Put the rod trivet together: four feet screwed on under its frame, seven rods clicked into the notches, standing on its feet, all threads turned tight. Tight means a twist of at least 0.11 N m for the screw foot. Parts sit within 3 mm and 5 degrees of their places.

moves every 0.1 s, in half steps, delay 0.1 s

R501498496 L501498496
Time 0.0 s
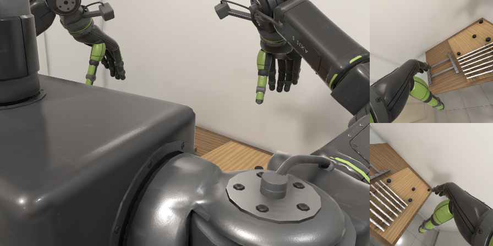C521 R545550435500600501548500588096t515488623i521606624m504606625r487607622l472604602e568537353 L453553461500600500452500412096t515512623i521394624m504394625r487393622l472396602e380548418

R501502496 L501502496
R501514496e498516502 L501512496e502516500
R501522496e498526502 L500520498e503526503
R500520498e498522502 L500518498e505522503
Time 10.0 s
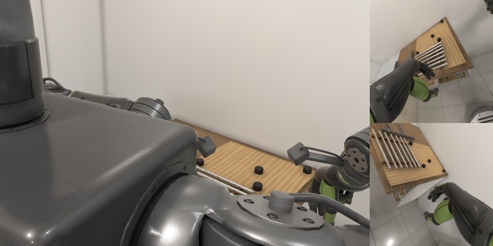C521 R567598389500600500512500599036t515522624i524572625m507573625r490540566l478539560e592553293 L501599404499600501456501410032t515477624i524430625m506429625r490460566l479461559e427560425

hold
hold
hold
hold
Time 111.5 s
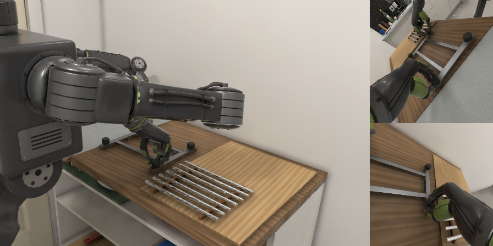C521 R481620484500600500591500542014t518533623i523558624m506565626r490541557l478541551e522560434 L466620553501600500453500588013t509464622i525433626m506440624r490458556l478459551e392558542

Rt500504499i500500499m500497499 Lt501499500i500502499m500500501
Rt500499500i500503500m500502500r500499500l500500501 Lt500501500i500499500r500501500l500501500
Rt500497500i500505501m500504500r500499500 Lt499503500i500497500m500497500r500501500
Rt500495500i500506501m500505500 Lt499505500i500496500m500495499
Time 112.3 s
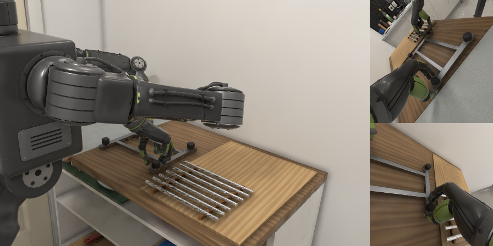C521 R481620484500600500591500542032t517523624i523569625m506572625r490540560l478540555e522560433 L465620553500600501453499588033t512476624i524426625m506428625r490459560l478460554e392557542

Rr500500504l501498503 Lr500500504l500501504
Rt499500500r500499503 Li500501500r500500502l500500502
Rr500500502 Lr500500502
Rl500501501
hold
R498496498502496500500 L498496498500496500500
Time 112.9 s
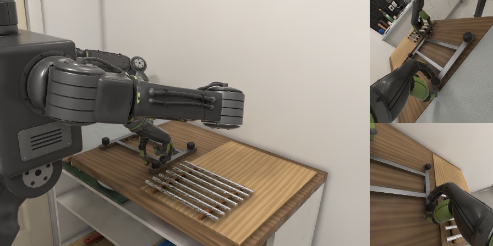C521 R481620484500600500591500542035t515522624i524571625m506572625r490540565l479538559e522560433 L466620553500600501453499588035t514478624i524428625m506428625r490460566l478461559e392557542

R500484498502474500500l500500501 L498484498500474500500
R502470498500450500500e526452465 L498470498500450500500
R503462503500440500500 L493462492500442500500
R510464510500436500500 L489464485500440500500
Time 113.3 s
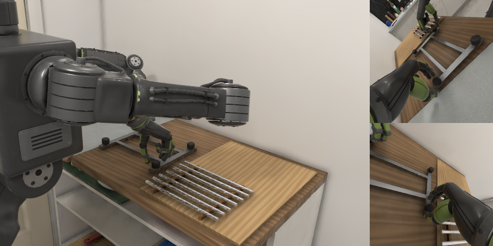C521 R481618484500600501585500553035t515522624i524571625m506572625r490540566l479539559e525555429 L466618553500600501441499581035t514478624i524428625m506428625r490460566l478461559e385556544

R523478525500428500500 L483476476500438500500e424468510
R536492540500420500500e524464427 L475490466500438500500
R545498546500422502500e516462442 L470498461500442500500
R548498551500428502500 L471496461500448498500e445472498
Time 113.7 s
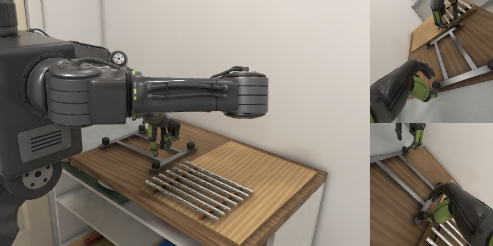C521 R485613489501600499540500592035t515522624i524571625m506572625r490540566l479539560e530546416 L462613549500600502409499542035t514478624i524428625m506428625r490460566l478461559e369549546

R547500549502438502500 L470500461498456500500e456482497
R541496546502446500500 L470496461498460500500
R536494540502454500500 L471496461500460500500
R530500533502462500500 L470502461500460502500
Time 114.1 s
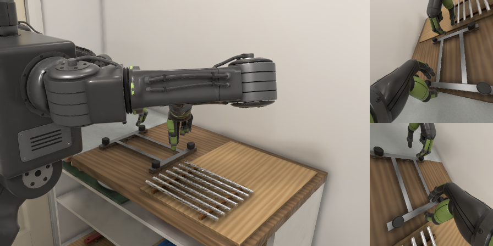C521 R495613500500600499493501600035t515522624i524571625m506572625r490540566l479539560e531539412 L456612541500600502400500509035t514478624i524428625m506428625r490460566l478461559e358543545

R528496531502464500500 L470498459498458502500
R525498526500464500500 L467498454500454500500
R523498525502462500500 L463498451500448500500
R523498525502460498500 L460498448500440500500
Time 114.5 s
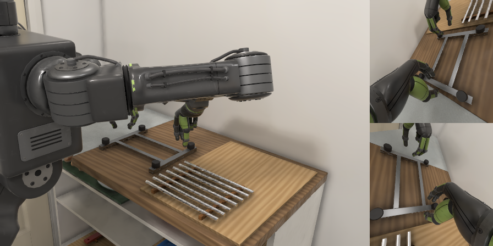C521 R501613507500600499466501594035t515522624i524571625m506572625r490540566l479539560e530539417 L449613532500600501403500478035t514478624i524428625m506428625r490460566l478461559e352544544

R523500527500452498500 L460498448500432500500
R523502527500446500500 L464500449500426500500
R518514520500442500500 L473512462500426502500e574532510
R512526513500440500500 L485526476500430502500e583538505
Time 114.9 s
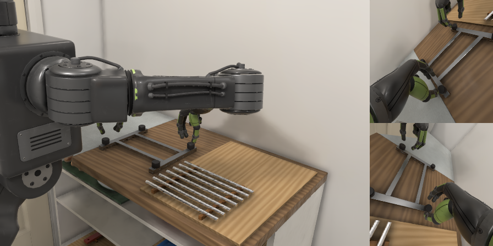C521 R506613513500600499436501577035t515522624i524571625m506572625r490540566l479539560e528548424 L440613521501600501425501434035t514478624i524428625m506428625r490460566l478461559e356551545

R505532507500436500500 L493534486500432502500e584546498
R502528502502438500500 L497532493502436502500
R498516498502460498500 L498520498502460502500
R499504496500486498500 L498506498500486502500
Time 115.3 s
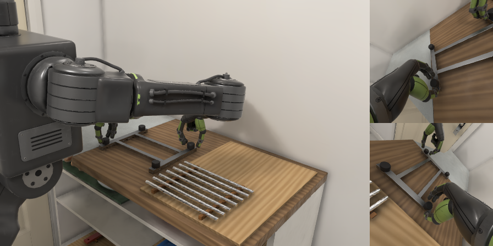C521 R508619515500600499411500545035t515522624i524571625m506572625r490540566l479539560e520556437 L438618518501600500461501408035t514478624i524428625m506428625r490460566l478461559e372560545

hold
hold
hold
hold
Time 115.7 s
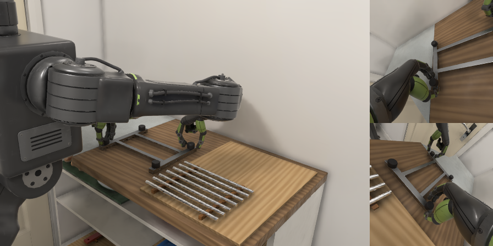C521 R508620515500600500406500534035t515522624i524571625m506572625r490540566l479539560e519557438 L438620518500600500472500404035t514478624i524428625m506428625r490460566l478461559e374561544

R500498500 L502500500
R502498500
L500500498
hold
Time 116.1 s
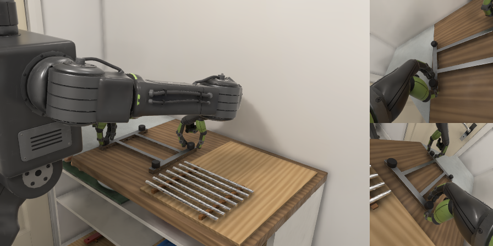C521 R508620515500600500406500534035t515522624i524571625m506572625r490540566l479539560e519557439 L438620518500600500472500404035t514478624i524428625m506428625r490460566l478461559e374561544

hold
hold
R496496499t500505500i500495500m500496500 L498496498t501496500i500509500m500504500
R494494499 L496494499502498500500
Rt500505500i500495500m500496500 Li500504500m500504500
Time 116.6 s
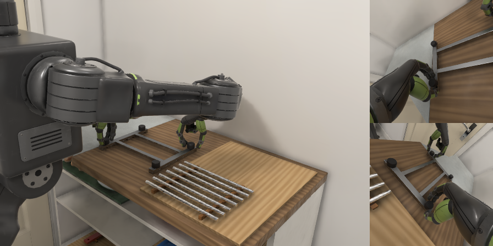C521 R508620516500600500406500535030t515524625i524569626m506570625r490540566l479539560e519557439 L438620518500600500472500404029t515476624i524433625m506430625r490460566l478461559e374562544

Rt500505500i500495500m500496500 Lt500497500i500503500m500504500
Rt500504500m500496500 L498498498500502500500t500497500i499500500m500504500
R500498498500506500500t500501500i500499500m500501500 L498498498500510500500t500497500m500504500
R500498498500536500500t501513496i499493498m500496498r500500499l500500499e521488470 L498498498500544500500t500496500
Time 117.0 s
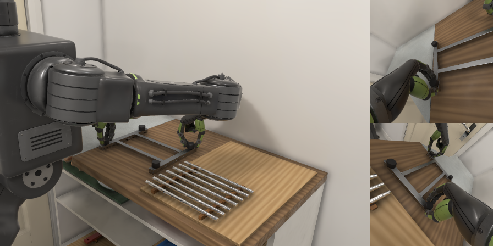C521 R508620516500600500406500535022t515528625i524565626m506565625r490540566l479539560e519557439 L438620518500600501471501404022t515473624i524435625m506435625r490460566l478461559e374561544

R499498496500566500500t502524491i498488496m500491496r500500497l501500497 L498498498500582498500t501491498i499506499m500504499r500500499
R497496495502574500500t503525490i497486495m500489496 L498498500500596498500t502480493i499512496m500509496r500500497l501500497e394452500
R497496497502570500500t504523492i497485495r500500497l501501497 L498496500500594498500t502471488i498516494m499513493
R498496500502564500500t505521493i498486496r500500497l501500497 L498496500498586498500t501476491i498514496m499511495r500500497
